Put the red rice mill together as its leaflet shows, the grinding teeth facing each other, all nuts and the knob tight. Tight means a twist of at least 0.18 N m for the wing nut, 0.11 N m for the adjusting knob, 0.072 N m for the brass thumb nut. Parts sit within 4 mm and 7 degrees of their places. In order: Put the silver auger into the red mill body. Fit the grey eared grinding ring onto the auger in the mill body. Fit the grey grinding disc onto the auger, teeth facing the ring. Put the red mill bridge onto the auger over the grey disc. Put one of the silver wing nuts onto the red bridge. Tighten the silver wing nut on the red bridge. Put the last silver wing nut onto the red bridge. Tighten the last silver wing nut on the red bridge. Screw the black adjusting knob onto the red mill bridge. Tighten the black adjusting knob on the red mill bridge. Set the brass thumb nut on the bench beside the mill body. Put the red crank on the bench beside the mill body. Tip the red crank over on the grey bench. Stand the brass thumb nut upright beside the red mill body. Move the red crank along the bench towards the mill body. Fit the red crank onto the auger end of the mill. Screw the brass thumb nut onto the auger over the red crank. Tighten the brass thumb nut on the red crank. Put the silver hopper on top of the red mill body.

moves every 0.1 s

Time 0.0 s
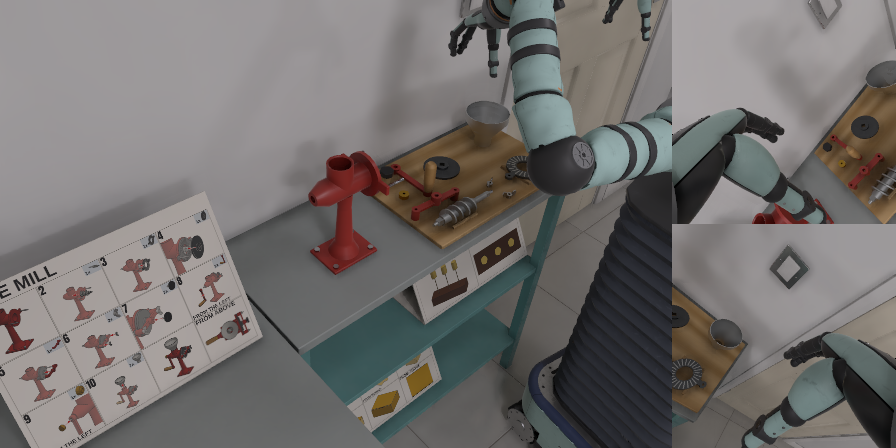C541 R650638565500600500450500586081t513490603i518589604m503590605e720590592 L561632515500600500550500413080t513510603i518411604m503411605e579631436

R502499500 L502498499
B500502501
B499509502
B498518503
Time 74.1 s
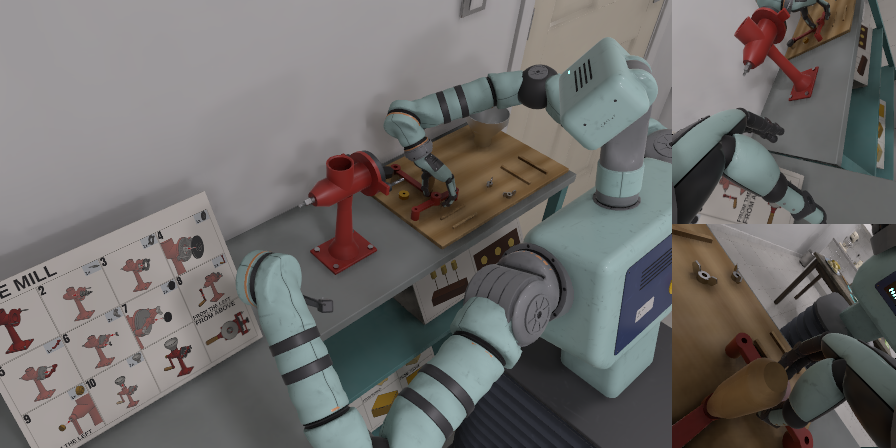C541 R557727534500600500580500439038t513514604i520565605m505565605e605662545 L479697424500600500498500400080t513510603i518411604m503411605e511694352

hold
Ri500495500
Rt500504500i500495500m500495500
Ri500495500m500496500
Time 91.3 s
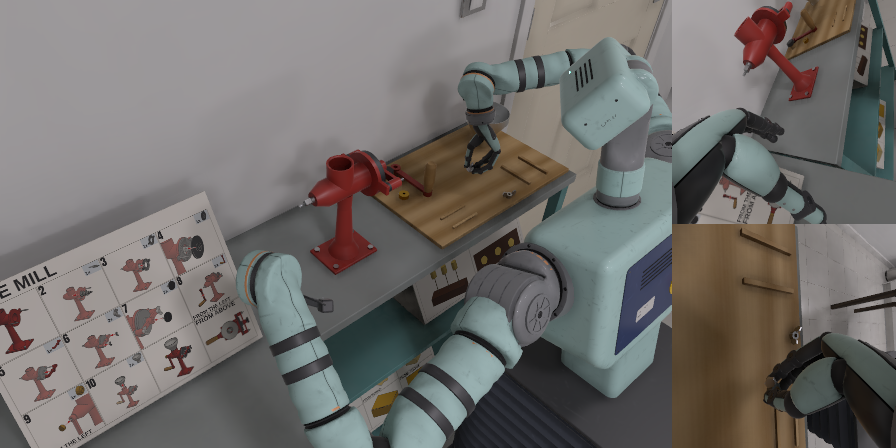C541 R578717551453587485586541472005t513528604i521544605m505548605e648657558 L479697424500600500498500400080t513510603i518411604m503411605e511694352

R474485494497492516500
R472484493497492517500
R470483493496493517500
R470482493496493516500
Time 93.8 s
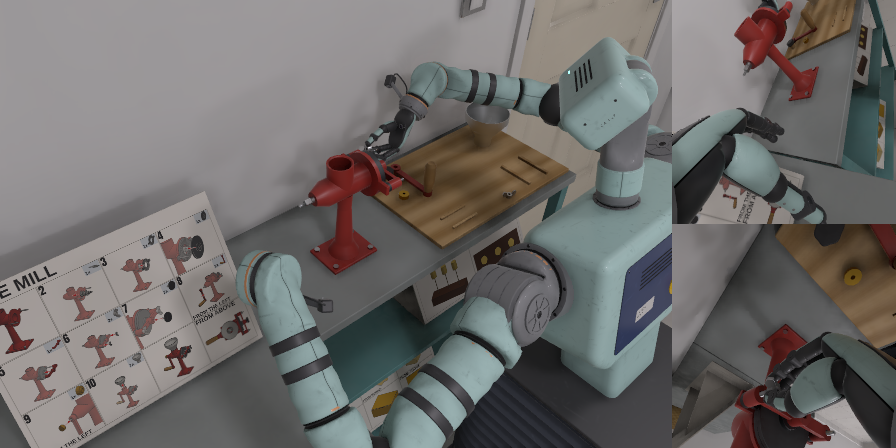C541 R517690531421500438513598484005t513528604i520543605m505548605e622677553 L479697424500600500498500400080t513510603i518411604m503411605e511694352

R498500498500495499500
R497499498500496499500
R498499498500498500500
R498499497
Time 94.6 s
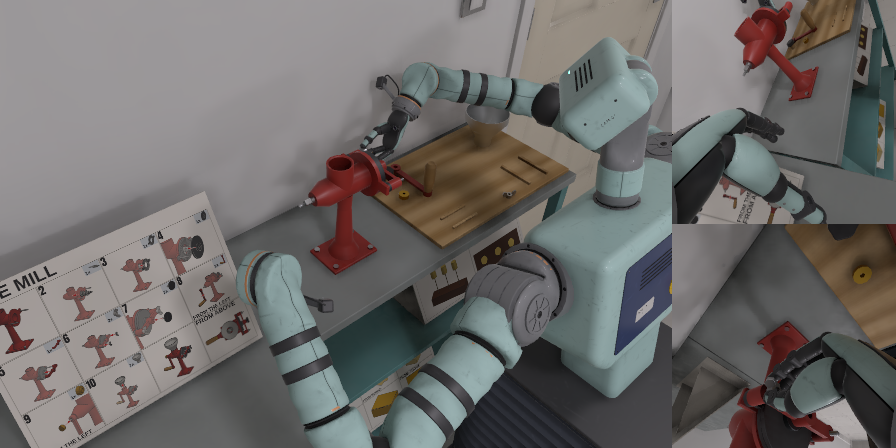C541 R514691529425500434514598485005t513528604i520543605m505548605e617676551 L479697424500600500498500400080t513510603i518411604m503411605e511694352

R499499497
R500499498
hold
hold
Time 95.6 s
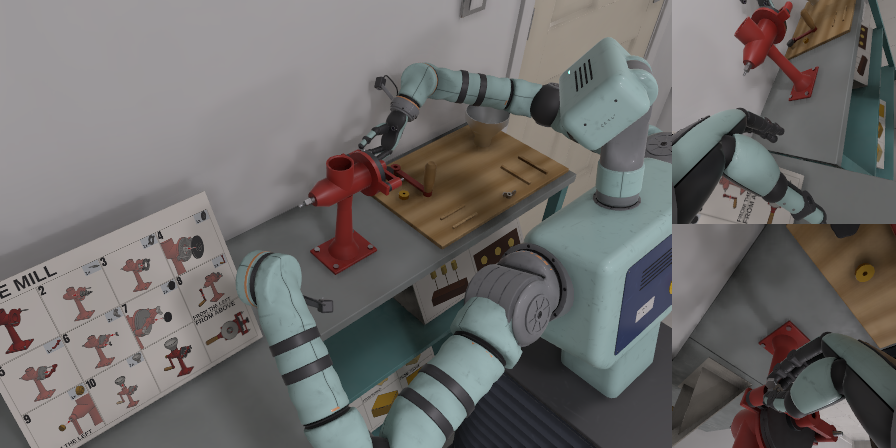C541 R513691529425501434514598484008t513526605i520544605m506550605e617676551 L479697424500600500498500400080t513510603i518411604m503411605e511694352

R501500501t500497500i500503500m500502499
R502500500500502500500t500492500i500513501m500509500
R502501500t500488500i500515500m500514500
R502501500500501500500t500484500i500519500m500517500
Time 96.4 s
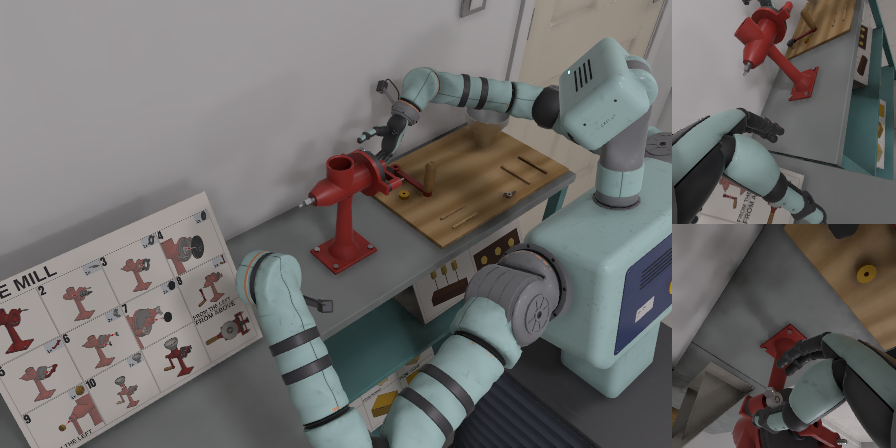C541 R513693529422500437513598484051t512507605i520570605m506571605e618678552 L479697424500600500498500400080t513510603i518411604m503411605e511694352

R503504499
R503503499
R503503499
hold
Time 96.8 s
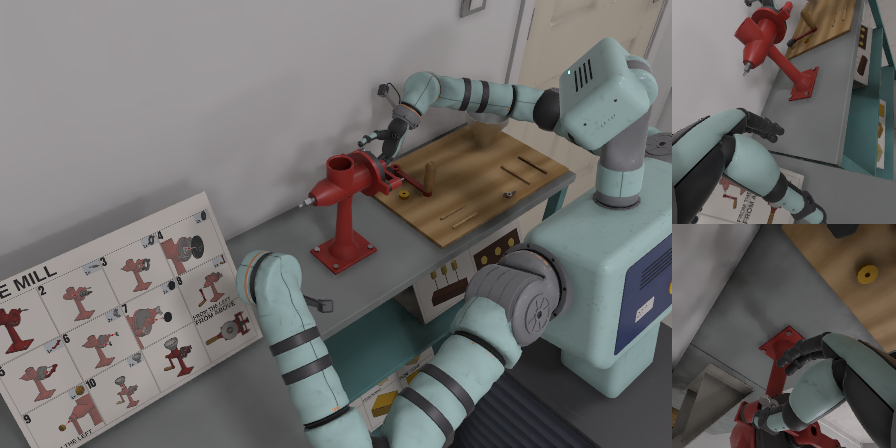C541 R514695529422500437513598484052t513507605i520571605m506571605e619680552 L479697424500600500498500400080t513510603i518411604m503411605e511694352

hold
hold
R500501502
R499505503
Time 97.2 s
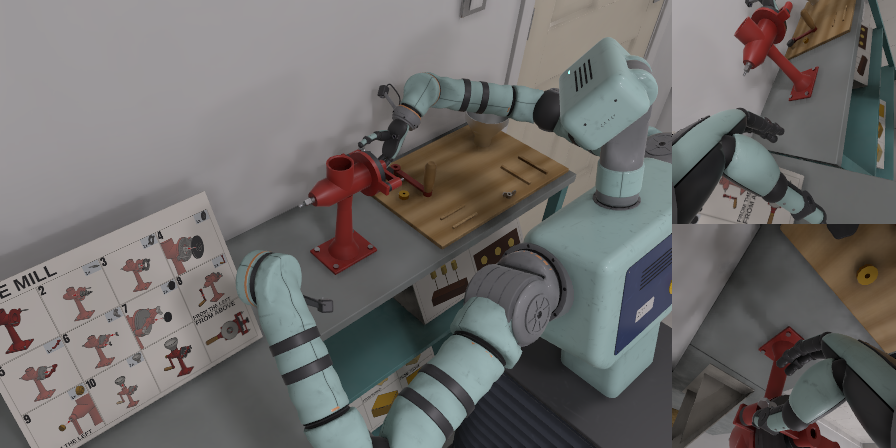C541 R514696529422500437513598484052t513507605i520571605m506571605e619680552 L479697424500600500498500400080t513510603i518411604m503411605e511694352

R499509502
R501511500
R504511497
R506509494t501505500
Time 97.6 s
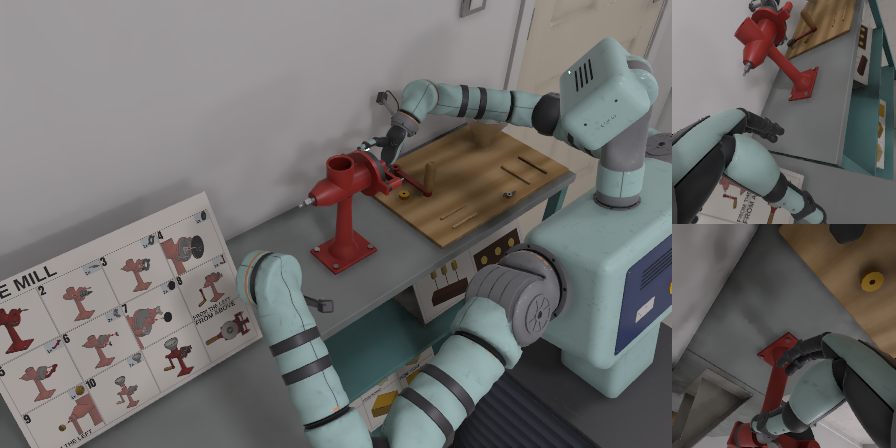C541 R514701529422500437513598484056t513503604i520571605m506571605e619682551 L479697424500600500498500400080t513510603i518411604m503411605e511694352

R508505491
R510500489t499507500
R509495489
R508491491t497505500
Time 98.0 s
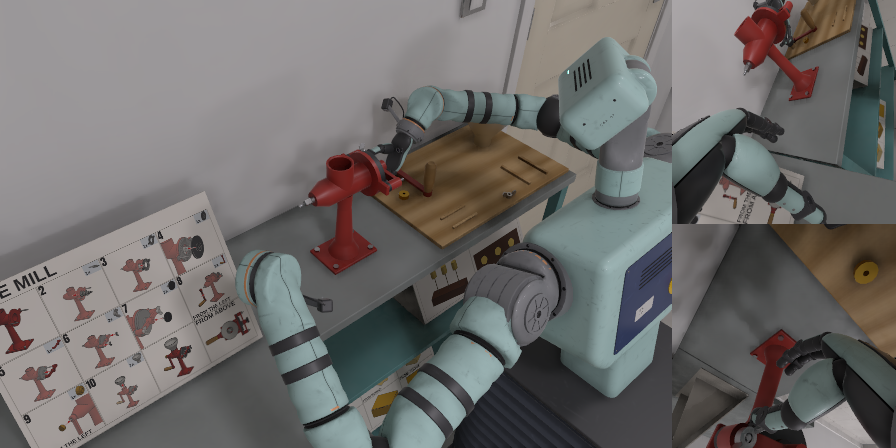C541 R516702526422500437513598484051t515507604i520571605m506571605e622684552 L479697424500600500498500400080t513510603i518411604m503411605e511694352

R506487494t496502500
R503485497
R500486501t495498500
R497487504t496495500
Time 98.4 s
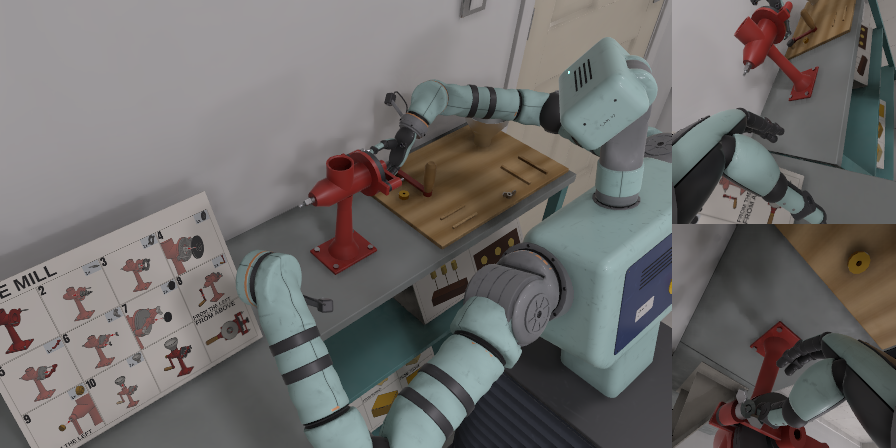C541 R517697525422500437513598484045t513514604i520571605m506571605e622681553 L479697424500600500498500400080t513510603i518411604m503411605e511694352

R495490507t497493500
R493495509t499492500
R493501509t502492500
R494506509
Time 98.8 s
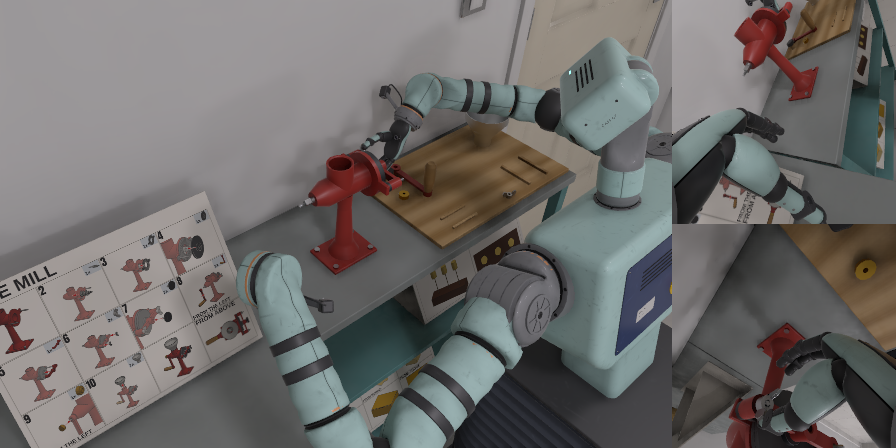C541 R514695528422500437513598484051t508507604i520571605m506571605e619680552 L479697424500600500498500400080t513510603i518411604m503411605e511694352

R497509507t505496500
R499511503t506499500
R502512499t507502500
R505510495t507505500
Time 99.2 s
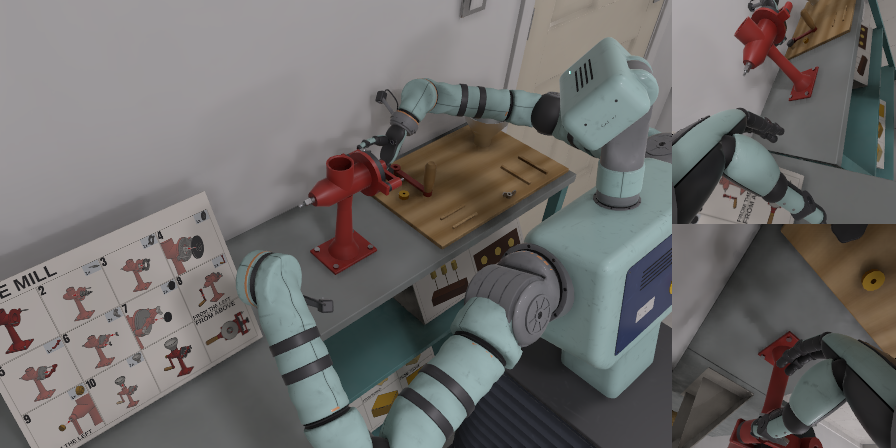C541 R513699530422500437513598484058t510501604i520571605m506571605e618682551 L479697424500600500498500400080t513510603i518411604m503411605e511694352

R508506492t504506500
R510503490t501507500
R510498489t499507500
R509493490t497506500
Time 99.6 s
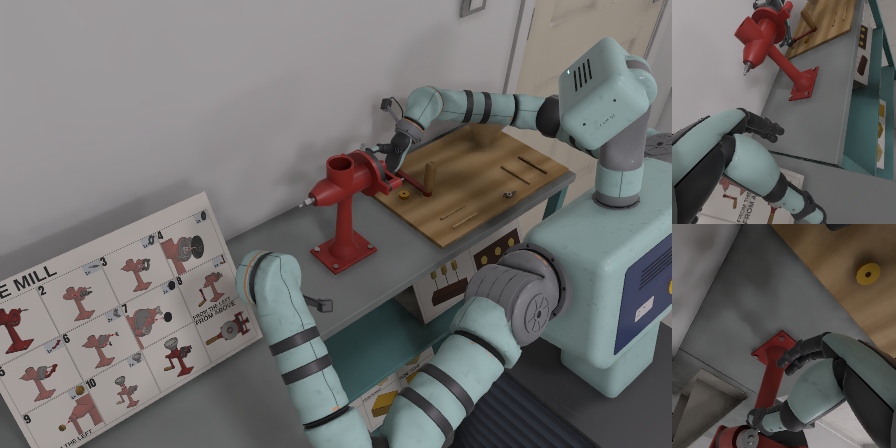C541 R516702526422500438513598484053t518506604i520571605m506571605e622684552 L479697424500600500498500400080t513510603i518411604m503411605e511694352

R507488493t495505500
R504486495t494502500
R501485499t493500500
R498485503t493497501
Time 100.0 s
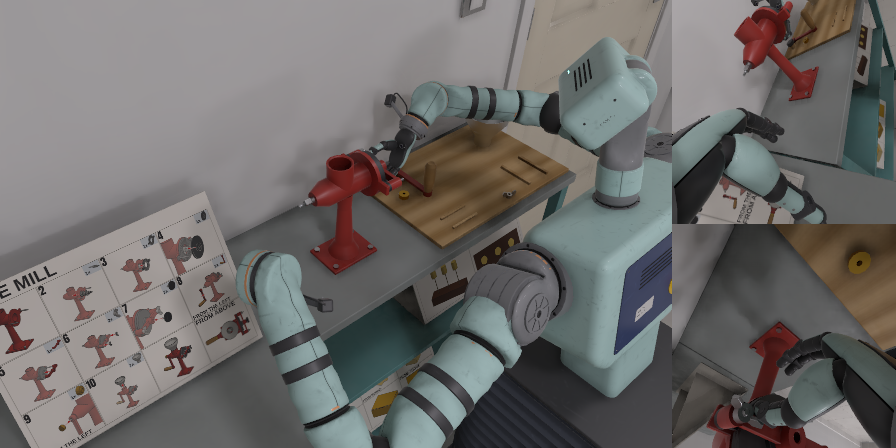C541 R517698524422500437513598483045t515514604i520571605m506571605e623682553 L479697424500600500498500400080t513510603i518411604m503411605e511694352

R495488506t494494501
R493493508t497491501
R493499509t500491500
R494505509t502493500
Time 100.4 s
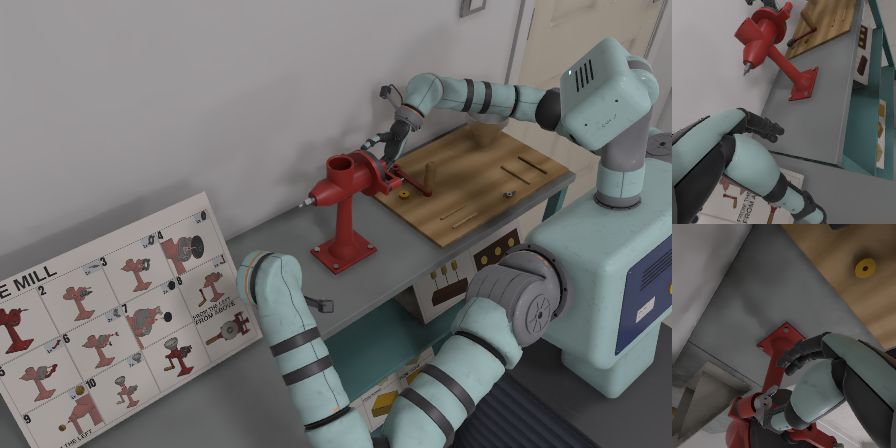C541 R514695527422500437513598484050t507509605i520571605m506571605e619680552 L479697424500600500498500400080t513510603i518411604m503411605e511694352

R495508508t504495500
R498510505t506498500
R501512500t507501500
R504511497t507504500
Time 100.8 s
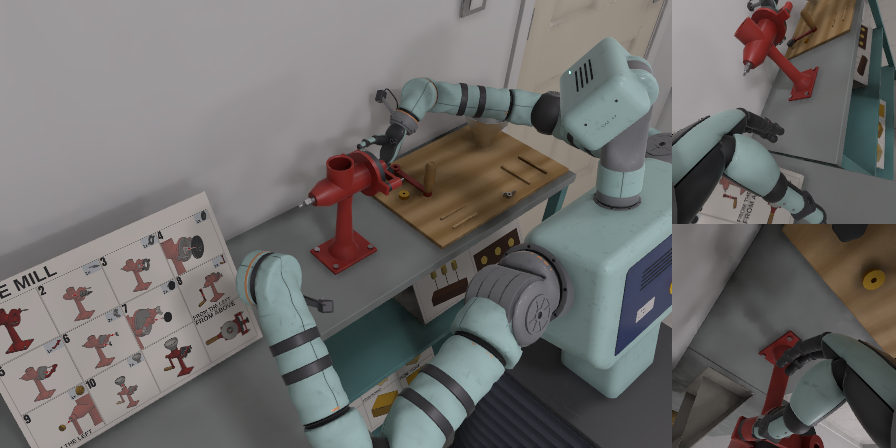C541 R513700529422500437513598484059t510499604i520571605m506571605e618681551 L479697424500600500498500400080t513510603i518411604m503411605e511694352

R507508493t506507500
R509504490t503508500
R510500489t500508500
R510495489
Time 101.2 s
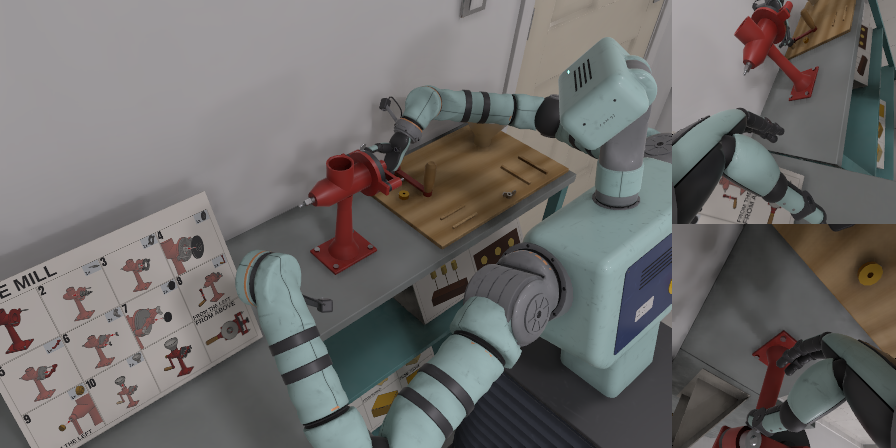C541 R515702527422500438513598484055t518504604i520571605m506571605e621684552 L479697424500600500498500400080t513510603i518411604m503411605e511694352

R508490491t496506500
R505486494t494504500
R502485498t493501500
R499485501t492498501
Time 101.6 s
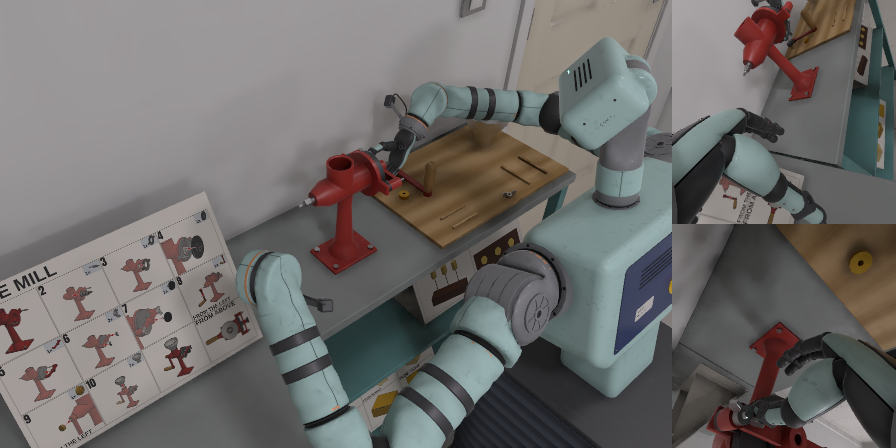C541 R517698524422500437513598483045t516514604i520571605m506571605e622682553 L479697424500600500498500400080t513510603i518411604m503411605e511694352

R496487504t493495501
R494491507t496492501
R493497510t499491500
R493502510t502492500
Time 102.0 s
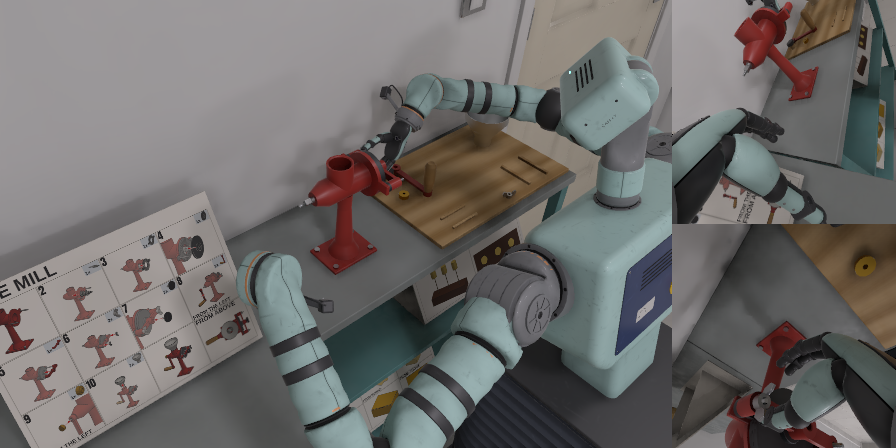C541 R515695526422500437513598484047t508511605i520571605m506571605e619680552 L479697423500600500498500400080t513510603i518411604m503411605e511694352

R495507509t504493500
R497510506t506496500
R500511502t507499500
R503511498t508503500
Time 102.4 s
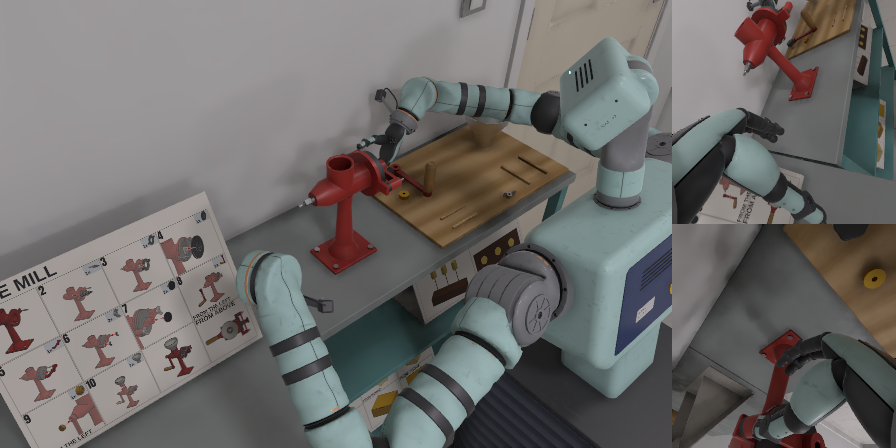C541 R512699529422500437513598484059t509500604i520571605m506571605e617681551 L479697424500600500498500400080t513510603i518411604m503411605e511694352

R506510494t507506500
R509507491t504508500
R510502490t501508500
R510496490t498507500
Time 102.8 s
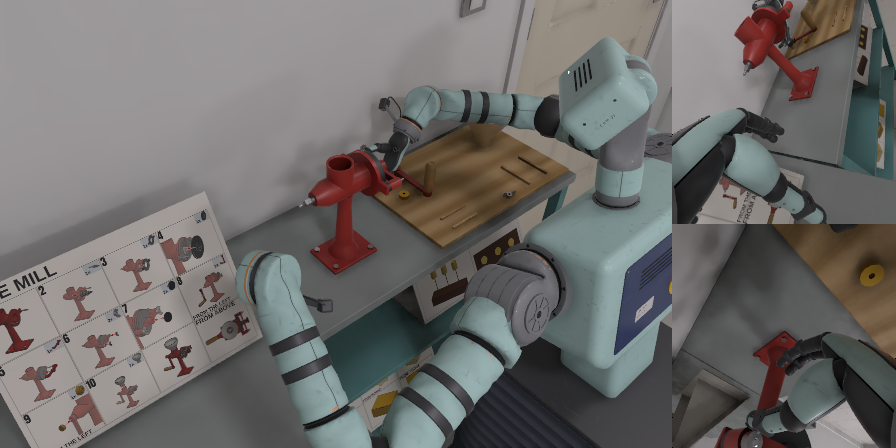C541 R515703526422500437513598484055t518504604i520571605m506571605e620684552 L479697424500600500498500400080t513510603i518411604m503411605e511694352

R509491491t496506500
R507488493t495505500
R503486496t493502500
R500484499t493500500
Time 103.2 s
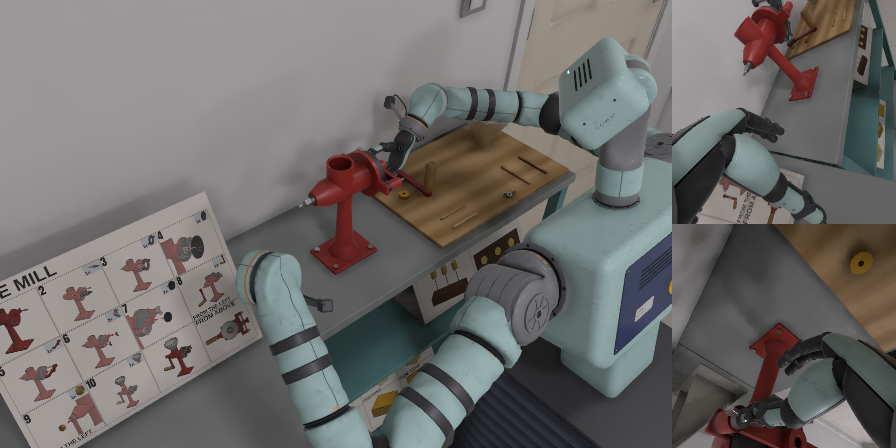C541 R517699524422500437513598483046t517513604i520571605m506571605e622682553 L479697424500600500498500400080t513510603i518411604m503411605e511694352

R497486503t493497500
R495489507t494493501
R493494509t497491501
R493500510t500490501
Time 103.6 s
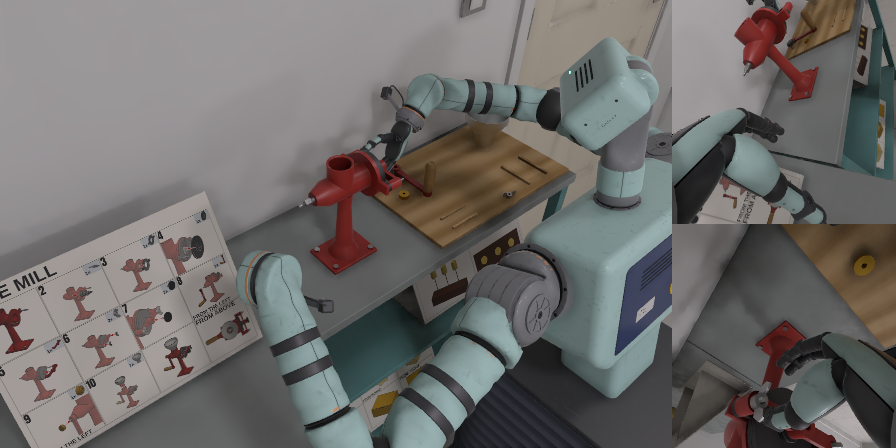C541 R515695526422500437513598484047t507511604i520571605m506571605e620679552 L479697423500600500498500400080t513510603i518411604m503411605e511694352

R494506509t503493500
R496508507t505495500
R499508504t507498500
R501507501t508502500
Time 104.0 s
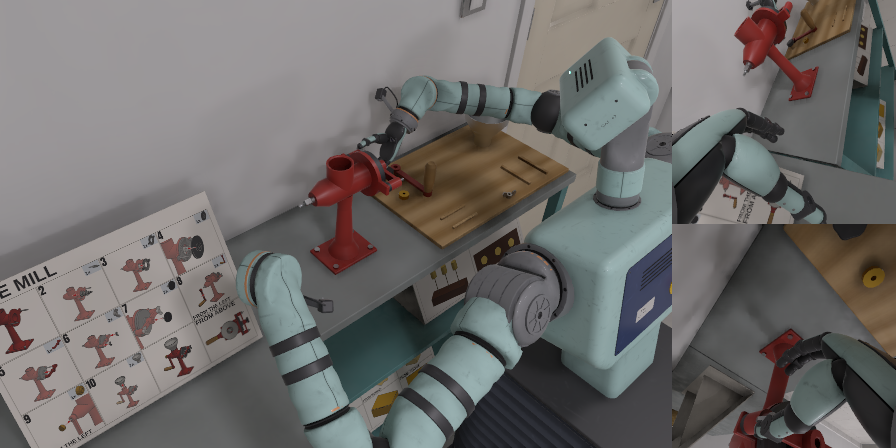C541 R513698529422500437513598484058t508501604i520571605m506571605e617680551 L479697424500600500498500400080t513510603i518411604m503411605e511694352

R501504500t508504500
Rt507507501
R502500500t505507500
Rt502507500
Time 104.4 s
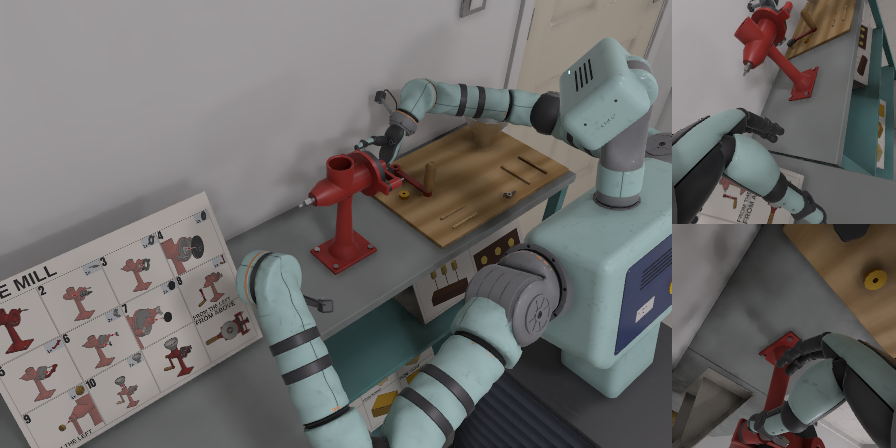C541 R512699529422500437513598484056t515502604i520571605m506571605e617681551 L479697424500600500498500400080t513510603i518411604m503411605e511694352

Rt501508500
Rt500507500
Rt499507500
Rt499507500
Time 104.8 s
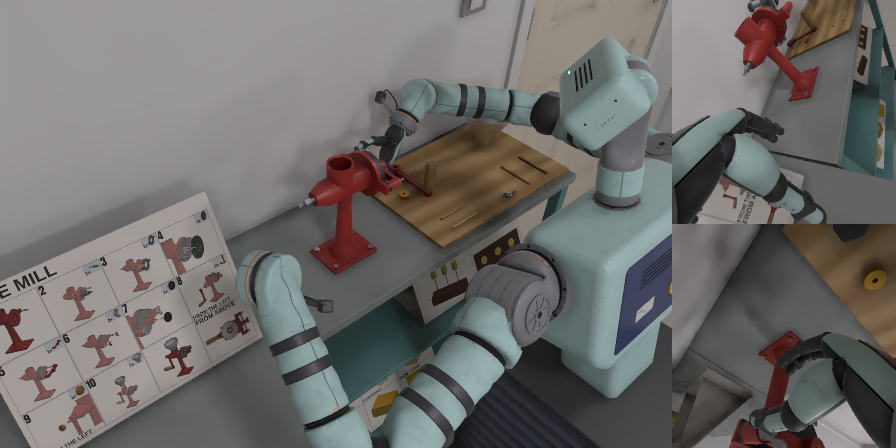C541 R512700529422500437513598484053t516505604i520571605m506571605e617681551 L479697424500600500498500400080t513510603i518411604m503411605e511694352

Rt498507500
hold
hold
Rt498507500
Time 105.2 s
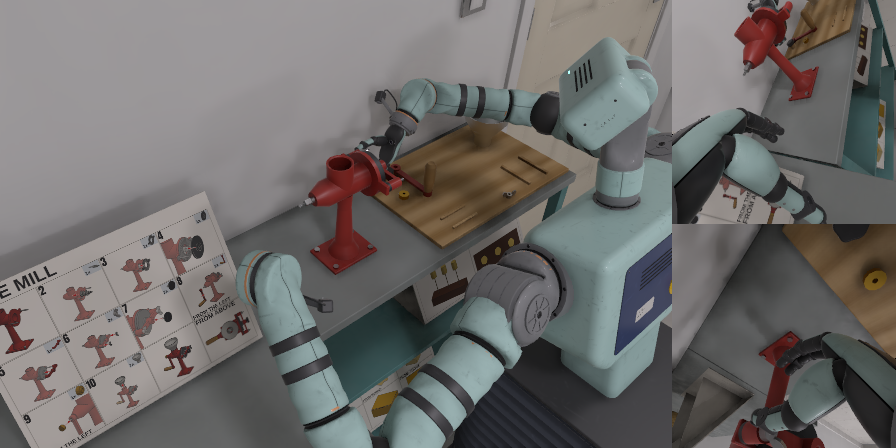C541 R512700529422500437513598484052t514507604i520571605m506571605e617681551 L479697424500600500498500400080t513510603i518411604m503411605e511694352

Rt498506501
R503501499t497506501
R503503498
R503503497t497506500
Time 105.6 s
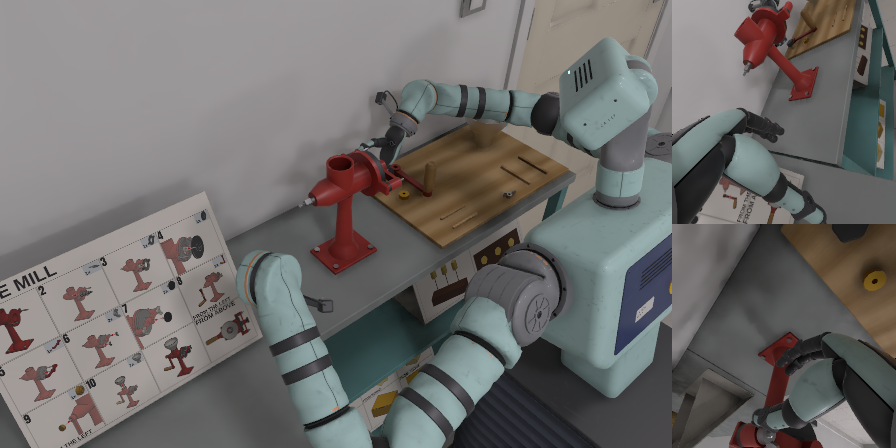C541 R513700529422500437513598484051t513507605i520571605m506571605e618682551 L479697424500600500498500400080t513510603i518411604m503411605e511694352

R504503496
R505503496
R505502496t498505499
R505501495
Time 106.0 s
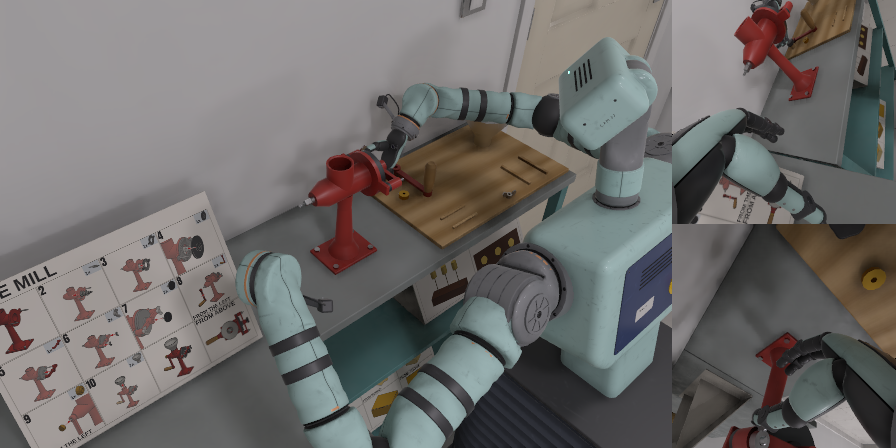C541 R514702528422500438513598484051t514508605i520571605m506571605e619683551 L479697424500600500498500400080t513510603i518411604m503411605e511694352

R505500494t497505499
R505500494
R506499494t495504499
R506498494t494504499
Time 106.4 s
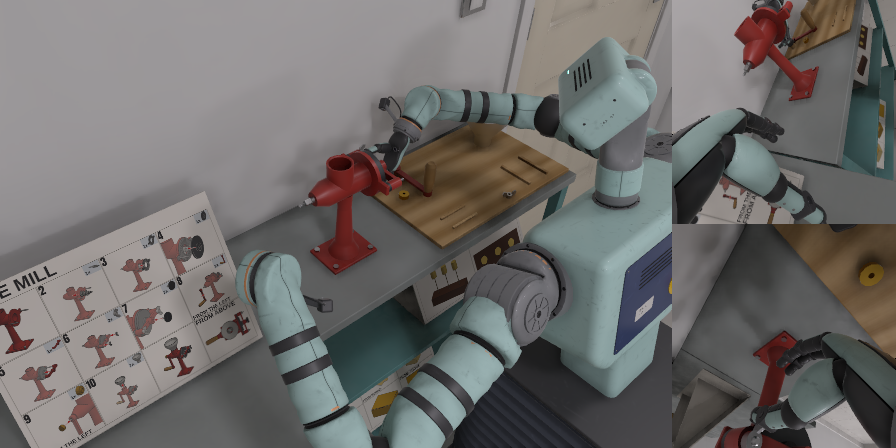C541 R515702527422500438513598483051t516508605i520571605m506571605e620683552 L479697424500600500498500400080t513510603i518411604m503411605e511694352

R506497494t493504499
R506496494t492504499
R506495494t490503499
R505494494t488503499
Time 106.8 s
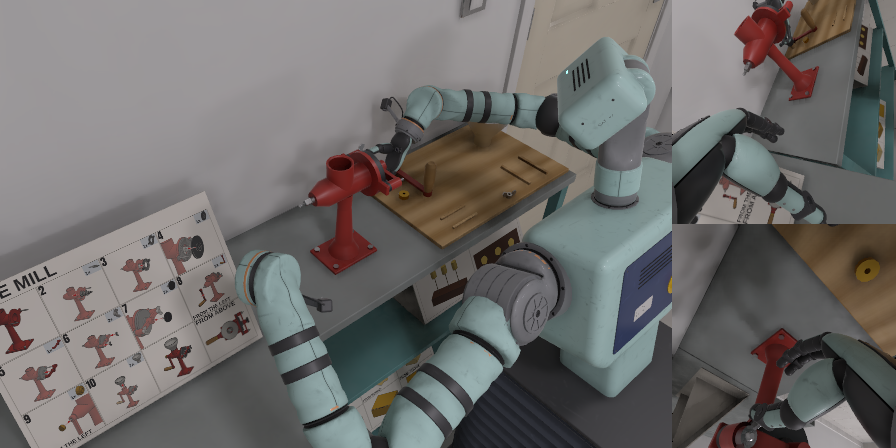C541 R516702526422500438513598483049t518509604i520571605m506571605e621683552 L479697424500600500498500400080t513510603i518411604m503411605e511694352

R505493495t487502499
R505491494t485501499
R505491494t484499499
R505491494t482496499
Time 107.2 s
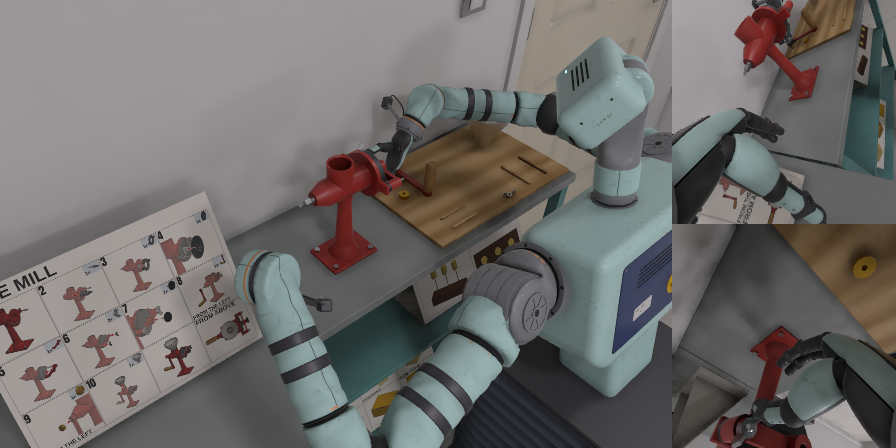C541 R516700525422500438514598483044t519514604i520571605m506571605e622682553 L479697424500600500498500400080t513510603i518411604m503411605e511694352

R505490494t481494499
R506490493t480491499
R506490493t478489498
R505491494t477486498
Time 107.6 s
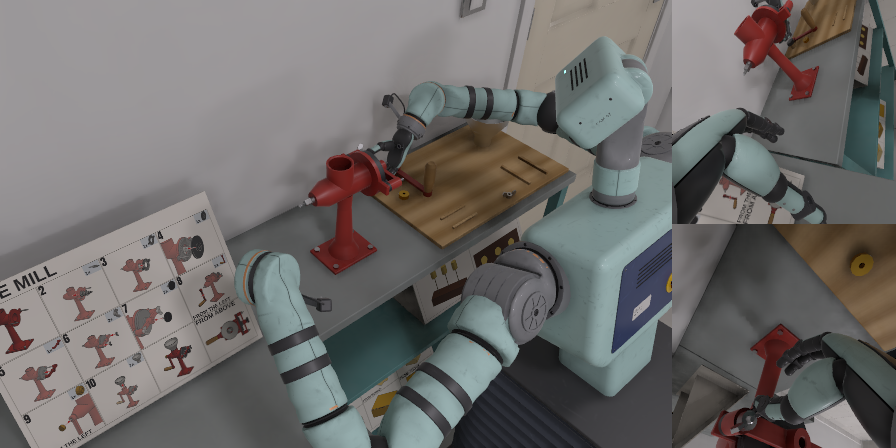C541 R516699525422500438514597483041t519518604i520571605m506571605e622682553 L479697424500600500498500400080t513510603i518411604m503411605e512694351

Rt475484497
Rt474481496
Rt473479495
Rt472478494
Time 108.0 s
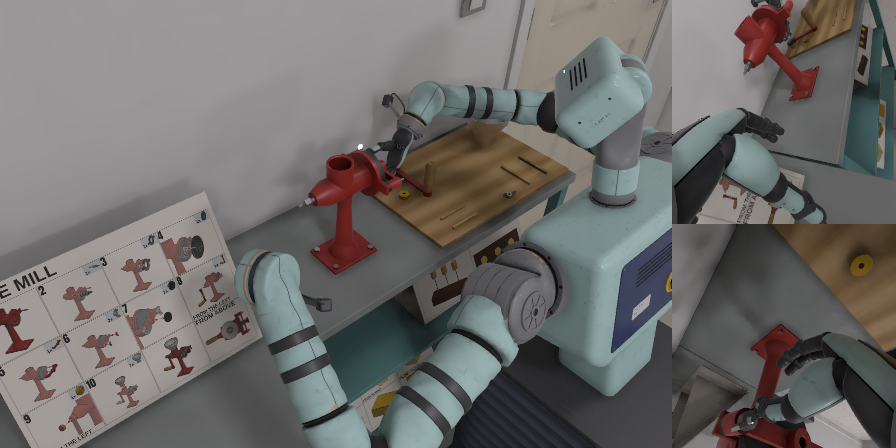C541 R516699525422500438514597482042t518517604i520571605m506571605e622682553 L479697424500600500498500400080t513510603i518411604m503411605e512694351

R505491493t471476493
R505492494t484489498i500497500m500497500
R504495497501499502500t493499500i500491500m500491500
R504499502500499501500t496500499i500489500m500489500
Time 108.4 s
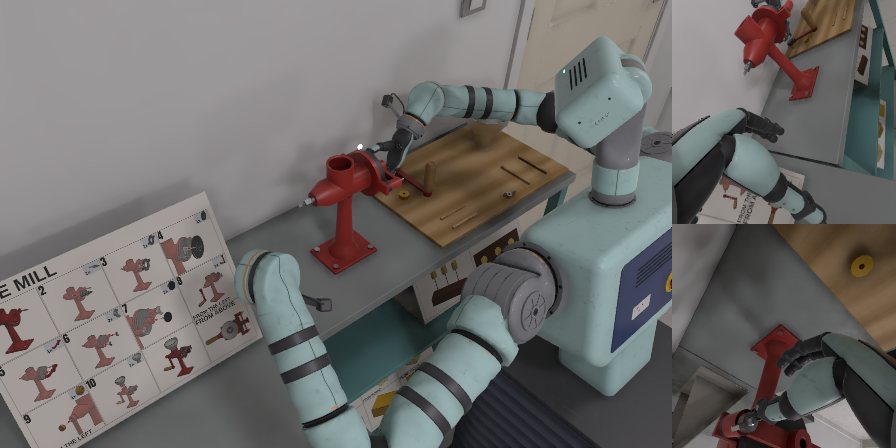C541 R516699525422500438514597482039t516516605i520568605m506569605e622682553 L479697424500600500498500400080t513510603i518411604m503411605e512694351

R508503509500500500500t496502500i500495500m500495500
R513505515500501500500t497500500i500496500m500495500
R516503518500502498500t499498500m499500500
R518500515499504495500t500503499i499496499m500497499
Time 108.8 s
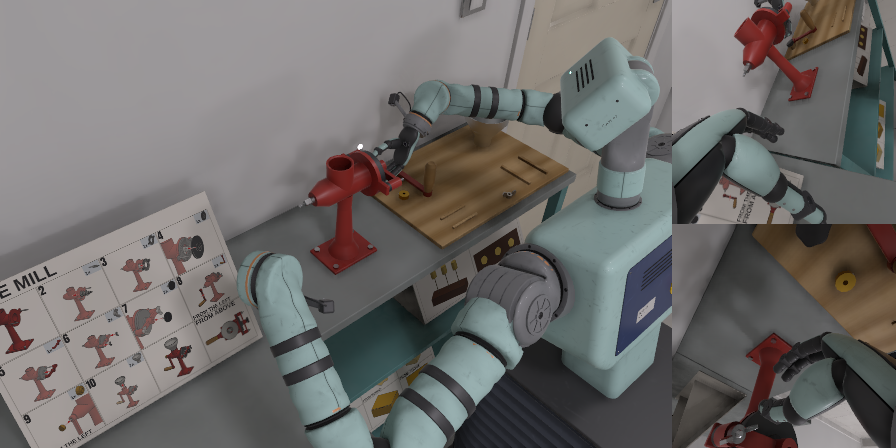C541 R520701530421501438515597482031t513517605i520561605m506561605e626682554 L480697423500600500498500400080t513510603i518411604m503411605e511694352

R517498509498508492500t500502500i500499500m500499500
R516497505497511489500t500504500i499498500
R516497503497512487500t500507499i500497500m500497500
R516498502497512487500t500499500i500501500m500501500
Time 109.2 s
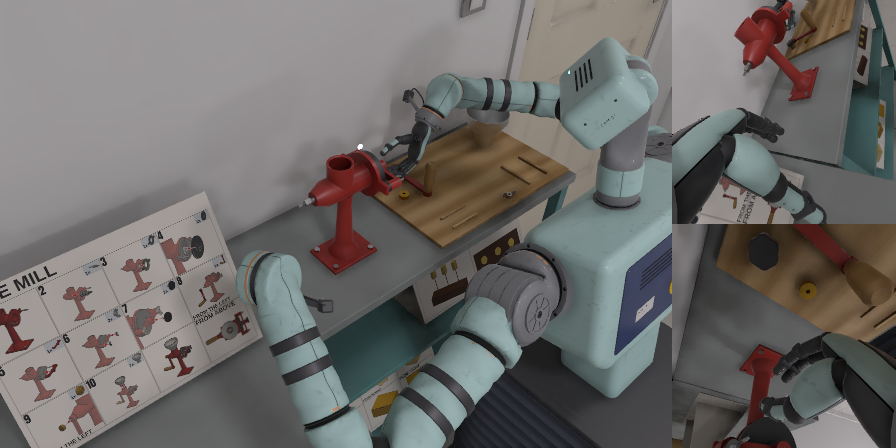C541 R528701534413512451528593474026t513521604i520558605m506560605e632678556 L479697424500600500498500400080t513510603i518411604m503411605e511694352

R517499501497512487500t500498500i500501500m500500501
R518499501497511486500
R520499501497511486500
R521499500497511487500
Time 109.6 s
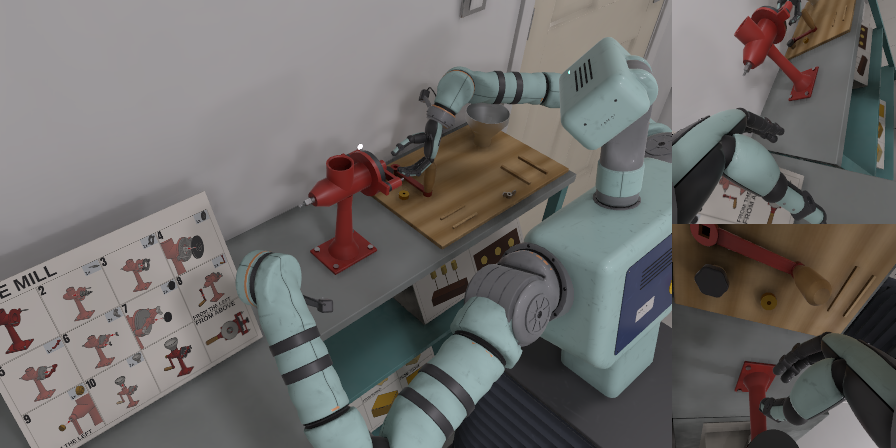C541 R535702536410529467540584464028t513519604i520559605m506560606e638673558 L479697424500600500498500400080t513510603i518411604m503411605e511694352

R523500499496511487500m500500499
R525501500496511486500
R526501501496511486500
R527501500496511486500
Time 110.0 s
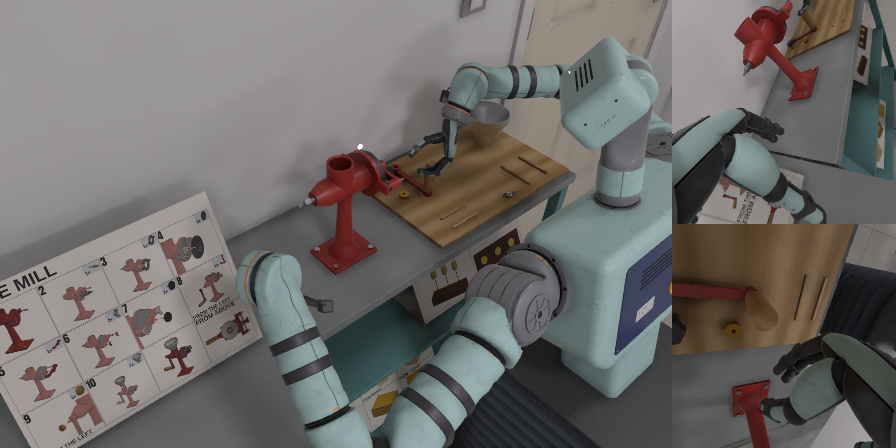C541 R545704536413545481549572451028t513519604i520559605m506560605e644669559 L479697424500600500498500400080t513510603i518411604m503411605e511694352

R528502500496510486500
R530503501496510486500
R531503502496510486500
R532503503496510486500
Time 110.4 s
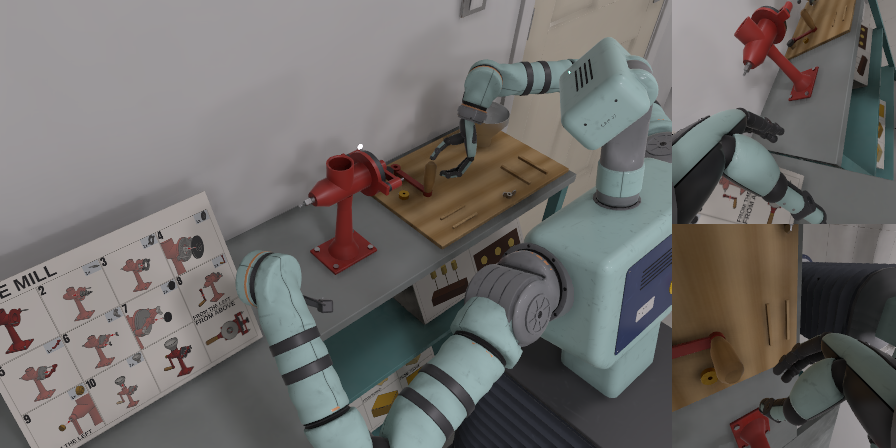C541 R557706537421560490553560440028t513519604i520559605m506560605e651665559 L479697424500600500498500400080t513510603i518411604m503411605e511694352

R533504503496510486500
R533505503496510486500
R532506503496511485500
R532506503496510485500
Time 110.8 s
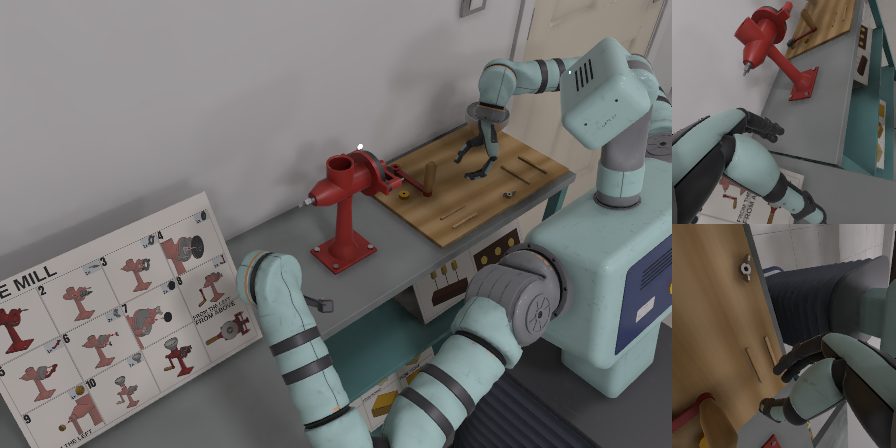C541 R573709539436577499553543427028t513519604i520559605m506560605e659662558 L479697424500600500498500400080t513510603i518411604m503411605e511694352

R532506504496510486500
R531507504496510486500
R529507505496510485500
R528507505496510485500
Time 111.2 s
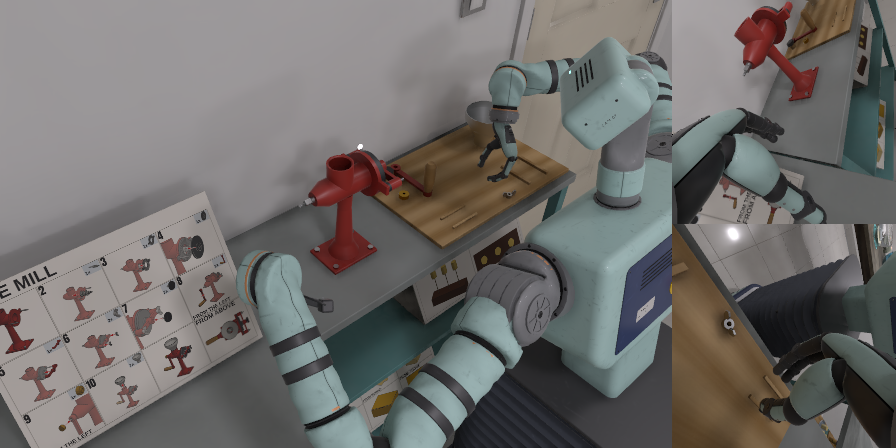C541 R587713541454589503548527416028t513519604i520559605m506560605e665661557 L479697424500600500498500400080t513510603i518411604m503411605e511694352

R525508504496510485500
R523509504497510485500
R520509503497509485500
R517509503497509485500
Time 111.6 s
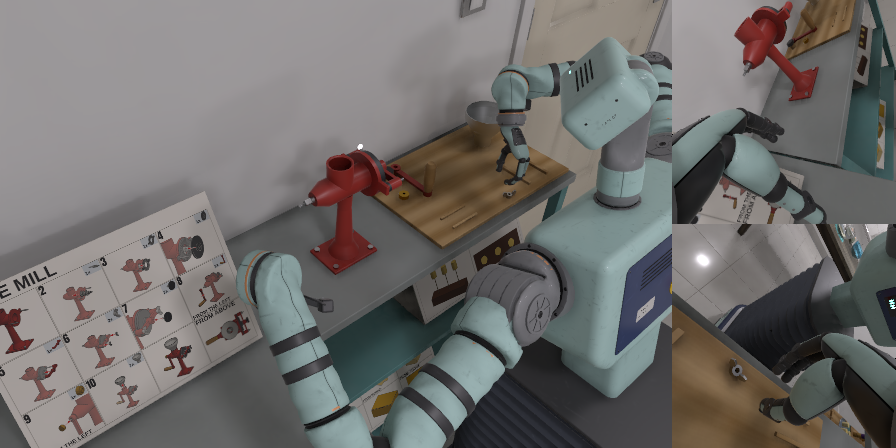C541 R596717543473596504540514409028t513519604i520559605m506560605e667661557 L479697424500600500498500400080t513510603i518411604m503411605e511694352

R512509502497510485500
R508509502497510486500
R505507501498507489500
R503505500499504493500
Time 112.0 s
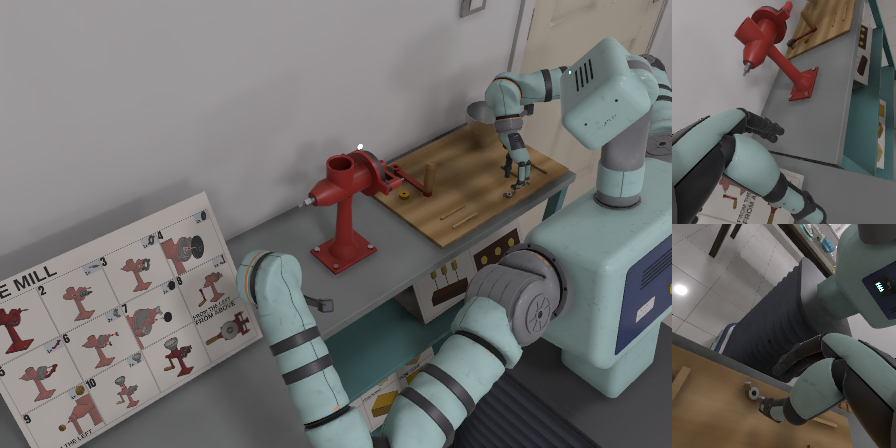C541 R602722544497600500527501404028t513519604i520559605m506560605e664663558 L479697424500600500498500400080t513510603i518411604m503411605e511694352

R502501500499502497500
R502499500500501499500
hold
hold
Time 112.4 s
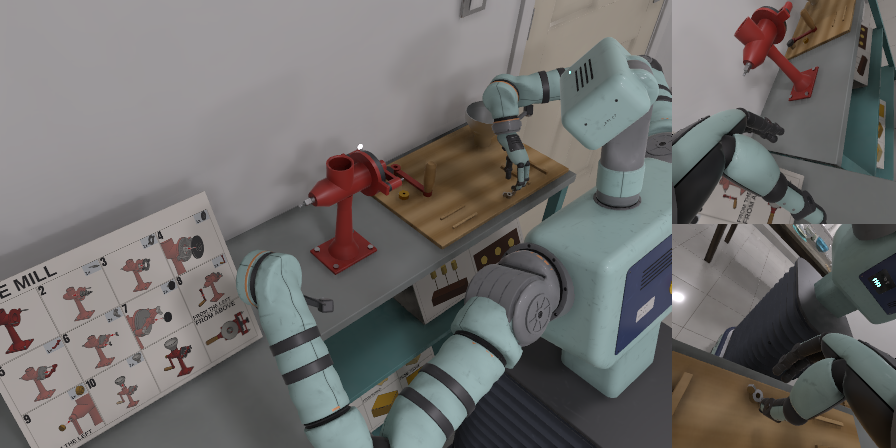C541 R602723544500600500525500403028t513519604i520559605m506560605e663663558 L479697424500600500498500400080t513510603i518411604m503411605e511694352

R500506499
R500513499
R500515500
R500515500
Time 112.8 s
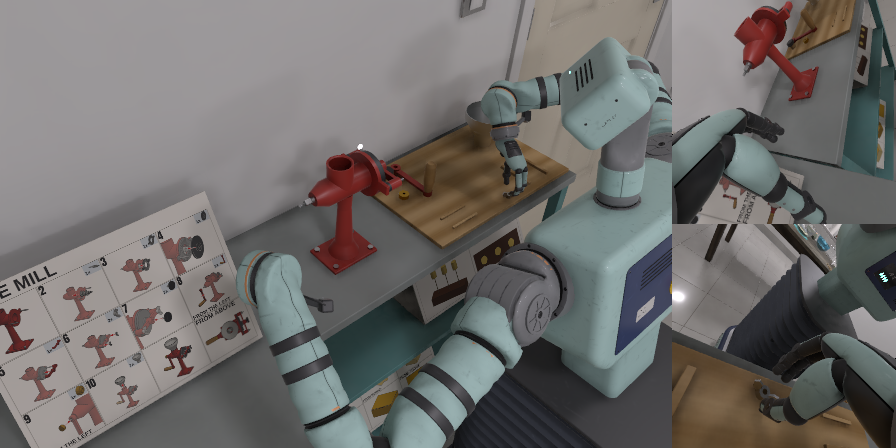C541 R602728544500600500525500403028t513519604i520559605m506560605e662666558 L479697424500600500498500400080t513510603i518411604m503411605e511694352

R501511499
R501507499
hold
hold
